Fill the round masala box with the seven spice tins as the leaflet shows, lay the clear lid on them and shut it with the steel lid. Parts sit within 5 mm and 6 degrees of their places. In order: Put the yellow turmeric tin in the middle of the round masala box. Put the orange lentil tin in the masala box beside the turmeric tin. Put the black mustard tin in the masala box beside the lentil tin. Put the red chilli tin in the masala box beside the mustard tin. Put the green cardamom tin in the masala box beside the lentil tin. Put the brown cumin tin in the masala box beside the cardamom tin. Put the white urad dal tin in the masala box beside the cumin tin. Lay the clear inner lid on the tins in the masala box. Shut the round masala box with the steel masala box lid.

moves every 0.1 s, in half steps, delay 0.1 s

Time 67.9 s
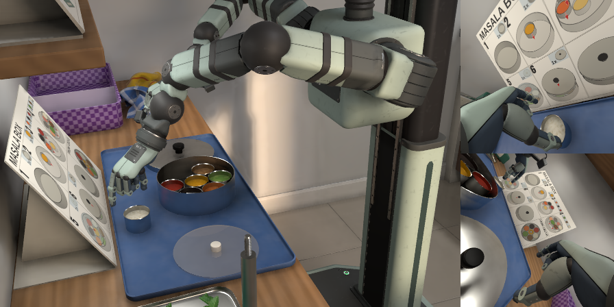C527 R444636585466594495429471436048t512498604i513580605m505536562r492534556e508565659 L441642494488599510566500575048t513502605i513420606m505463562r492466555e514562481

R503496497 L504498496
hold
hold
hold
L507518499
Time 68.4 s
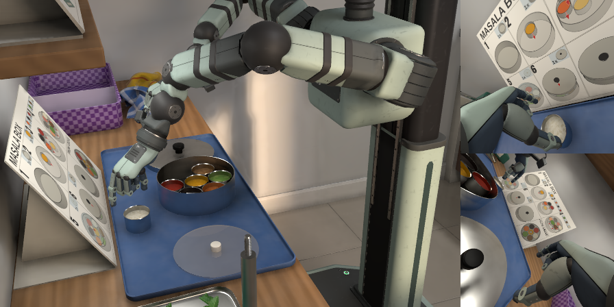C527 R444636585466594495429471436048t512498604i513580605m505536562r492534556e508565659 L441642494488599510566500575048t513502605i513420606m505463562r492466555e515562480

L513536499
L513542499
L508538500i500501500
L506534500t500496500i500504500
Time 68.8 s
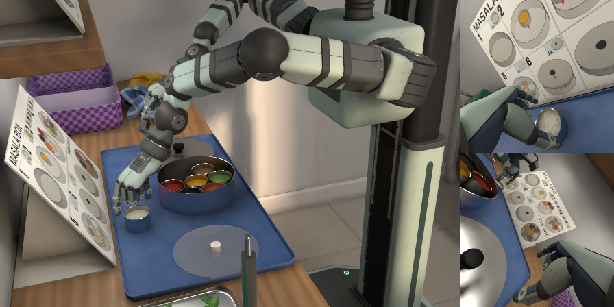C527 R444636585466594495429471436048t512498604i513580605m505536562r492534556e508565659 L442649494488599510566500575048t513502605i513420606m505463562r492466555e514565480

L503528500t500493500i500508500
L503514500t500490500i500510500
L503504500t500496500i500499500
L503500497t500497500i500503500
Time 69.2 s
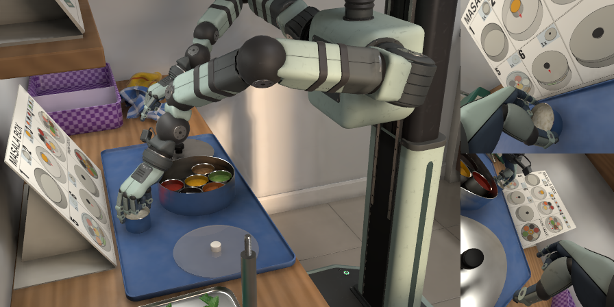C527 R444636585466594495429471436048t512498604i513580605m505536562r492534556e508565659 L443654494488599510566500575036t513494605i513428606m505463562r492466555e513569480

Lt500493500i500508500m500500497r500500498
Lt501491500i501512500
Lr500500497
L503494500t500489499i501511499m500500497
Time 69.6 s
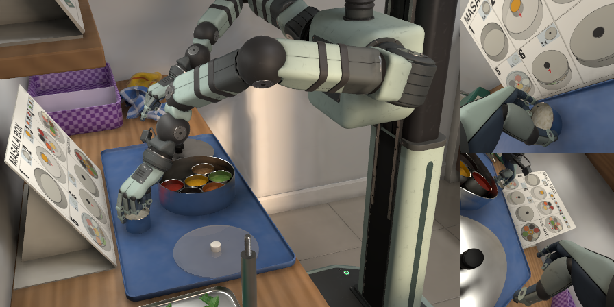C527 R444636585466594495429471436048t512498604i513580605m505536562r492534556e508565659 L443654494488599510566500575034t513493605i513429606m505463559r492466553e513569480

L503478500r500500498
L503458500m500500497r500500498
L504434499m500500497r500500498
L506418503e515462492
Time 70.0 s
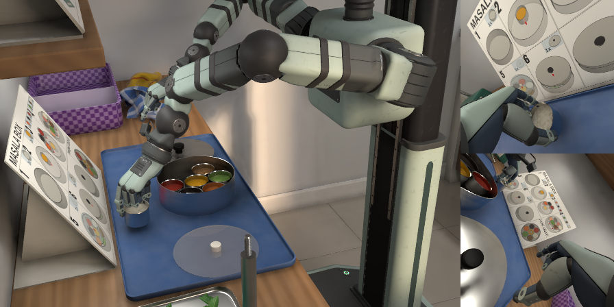C527 R444636585466594495429471436048t512498604i513580605m505536562r492534556e508565659 L443648494488599510566500575034t513493605i513430606m505463556r492466551e514566480

L515422522m500500498r500500498e514460503
L526438546
L539464573
L548486589m500499499r500499499e500474559
